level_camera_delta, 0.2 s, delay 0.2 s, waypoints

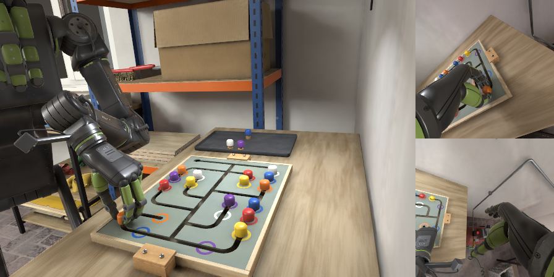R -236 17 368, 0 100 0, 63 0 -78, 96, tips 15 -12 123, 21 106 124, 4 106 125, -13 107 122, -28 104 102. L -187 293 476, 0 100 0, -91 0 41, 15, tips 15 -32 124, 23 -61 125, 6 -62 125, -10 -43 56, -22 -42 51. Base. Camera 329, -2 31 95, 100 8 0

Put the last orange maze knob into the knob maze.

R500500500500500500500 L531500525501501501485t499490497i499504499m501506497r500500500l501502502 B500500500
